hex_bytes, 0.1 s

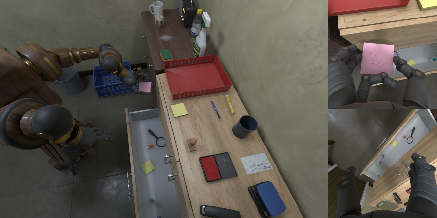R -237 562 163, 0 100 0, 55 0 83, 126, tips 0 -75 145, 23 74 147, 0 74 147, -23 74 147. L -106 765 605, 63 77 -1, -4 2 -100, 72, tips 0 34 145, 23 -66 146, 0 -55 147, -23 22 97. Camera 1271, 2 86 52, 100 -2 0

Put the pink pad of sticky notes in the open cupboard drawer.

80080080080080080000080080080080080080080080080080080080070E8478B87D27E183B8CA800800800800800800800800800800800800
